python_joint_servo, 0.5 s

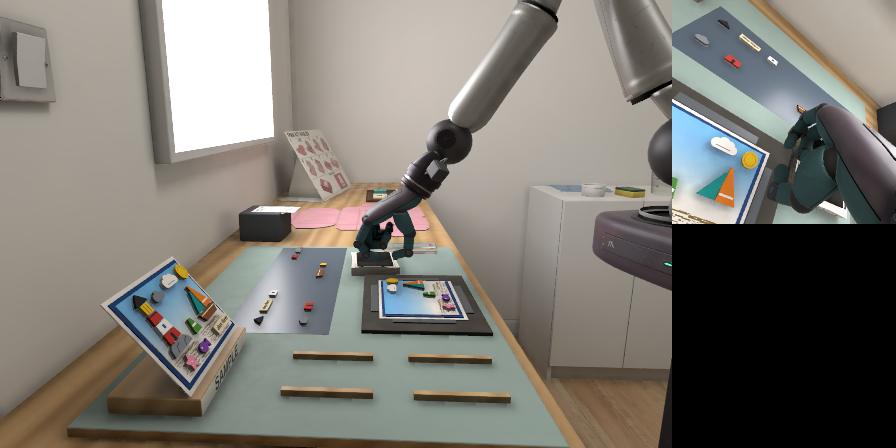R joints 42 29 16 119 5 -2 -19, 482 -181 874, -3 1 -100, 96 -29 -3, 11, tips 17 28 106, 18 65 108, 6 44 74, -10 40 66, -22 39 60. Torso joints 656. Base. Camera 703 597 1123, -16 -96 -22, -99 17 -2
arm.servo_j([0.728, 0.510, 0.283, 2.076, 0.094, -0.027, -0.324])
arm.gripper.move(0.011)
arm.move_thumb(0.017, 0.028, 0.106)
arm.move_index(0.018, 0.065, 0.108)
arm.move_middle(0.006, 0.044, 0.074)
arm.move_ring(-0.010, 0.040, 0.066)
arm.move_little(-0.022, 0.039, 0.060)
torso.move(0.656)
base.move(0.000, 0.000, 0.000)

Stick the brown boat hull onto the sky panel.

arm.servo_j([0.725, 0.733, 0.257, 1.716, 0.062, 0.057, -0.343])
arm.gripper.move(0.006)
arm.move_thumb(0.017, 0.032, 0.106)
arm.move_index(0.018, 0.061, 0.108)
arm.move_middle(0.005, 0.044, 0.074)
arm.move_ring(-0.011, 0.040, 0.066)
arm.move_little(-0.021, 0.039, 0.060)
